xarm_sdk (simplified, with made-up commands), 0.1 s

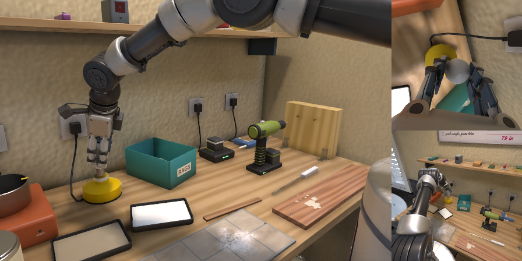R 717 308 128, 47 -2 -88, 76 -50 42, 50. Camera 2 511 404, 77 -57 -29, -59 -81 0
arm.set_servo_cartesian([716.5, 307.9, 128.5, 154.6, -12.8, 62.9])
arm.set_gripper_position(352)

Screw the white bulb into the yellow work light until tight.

arm.set_servo_cartesian([716.6, 307.9, 128.5, 154.0, -13.5, 62.5])
arm.set_gripper_position(466)
